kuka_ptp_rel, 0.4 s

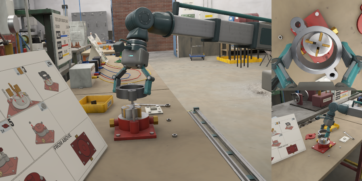R joints -23 99 156 156 12 -82 145, 793 365 115, 18 30 -94, 85 -53 -1, 94. Torso joints 522. Base. Camera 829 1253 302, -5 -98 -20, -100 7 -5

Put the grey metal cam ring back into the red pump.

PTP_REL {A1 0.02, A2 -0.07, A3 -0.3, A4 -0.3, A5 0.02, A6 0.07, A7 -0.03}
GRIP(79.9)
